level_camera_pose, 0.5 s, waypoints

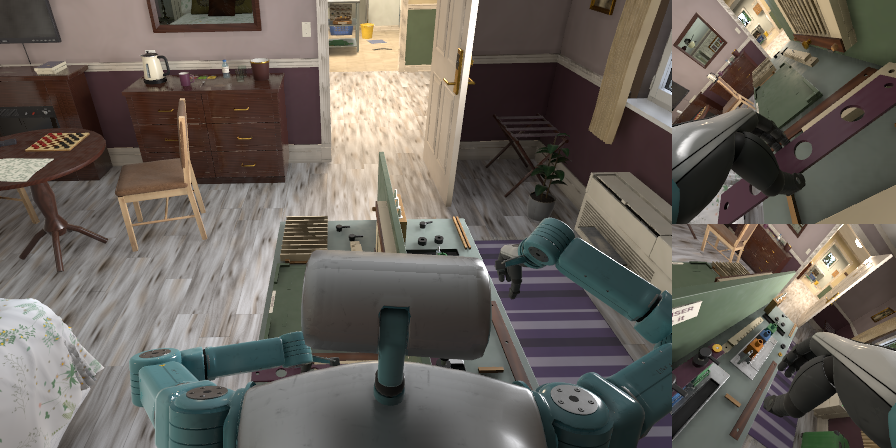R 382 688 811, 4 100 1, 1 -1 100, 42, tips 15 18 125, 21 75 125, 4 75 125. L -98 953 795, 0 100 0, 12 0 -99, 44, tips 15 -16 124, 21 -74 126, 4 -75 125. Base. Camera 1050, -1 54 84, 100 2 0
R595672453504600501501499600042t500500500i500500500m500500500 L475738449500600500512500401044t500500500i500500500m500500500 B500500500

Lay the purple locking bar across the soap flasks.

R595670453504600501501499600042m499500500 L475738449500600500512500401029t501490499i500507498m500503499
